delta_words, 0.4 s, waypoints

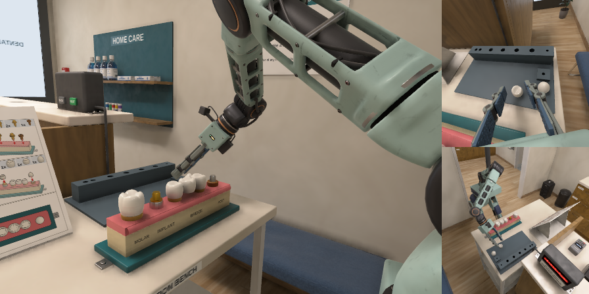R -105 232 791, -66 73 19, 28 0 96, 49. Camera 315, 1 20 98, 100 -4 0

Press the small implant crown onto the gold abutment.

R left 8 down 27 away 1 tipleft 1
